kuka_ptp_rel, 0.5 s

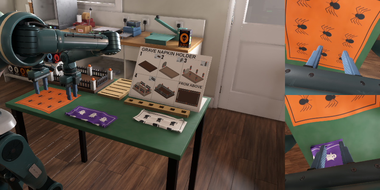R joints 82 32 -111 109 74 -69 -8, 378 -104 68, 0 0 -100, 100 0 0, 34. L joints 76 34 -106 109 70 -72 -9, 379 110 58, 1 0 -100, -100 -1 -1, 50. Torso joints 460. Base. Camera -544 -926 634, 82 38 -42, 43 -90 2

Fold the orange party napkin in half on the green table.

R: PTP_REL {A1 0.01, A2 0.08, A3 -0.01, A4 0.10, A5 -0.05, A6 0.02, A7 0.03}
L: PTP_REL {A1 0.02, A2 -0.04, A3 0.00, A4 0.05, A5 -0.03, A6 -0.05, A7 0.10}
SET_base({forward 2.6, left 22.5, turn_left 0.00})
